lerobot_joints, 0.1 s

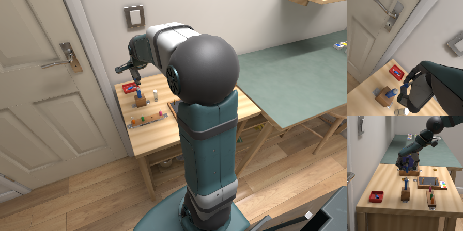R joints 6 11 105 28 0, 608 -47 957, 0 0 -100, 99 -11 0, 2, tips 18 34 106, 19 57 108, 6 45 65. Torso joints 474. Camera 7 132 1424, 56 -35 -75, -53 -85 0
{"j1.pos": 6.5, "j2.pos": 10.9, "j3.pos": 104.5, "j4.pos": 27.7, "j5.pos": 0.1, "grip.pos": 2, "thumb_x.pos": 17.9, "thumb_y.pos": 34.0, "thumb_z.pos": 106.1, "index_x.pos": 18.7, "index_y.pos": 57.4, "index_z.pos": 108.0, "middle_x.pos": 6.2, "middle_y.pos": 44.5, "middle_z.pos": 65.1, "t1.pos": 474.4}

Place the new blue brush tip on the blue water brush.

{"j1.pos": 6.4, "j2.pos": 11.0, "j3.pos": 104.9, "j4.pos": 27.1, "j5.pos": 0.1, "grip.pos": 0, "thumb_x.pos": 18.0, "thumb_y.pos": 37.1, "thumb_z.pos": 104.9, "index_x.pos": 18.6, "index_y.pos": 53.8, "index_z.pos": 106.7, "middle_x.pos": 6.2, "middle_y.pos": 44.7, "middle_z.pos": 64.9, "t1.pos": 474.4}
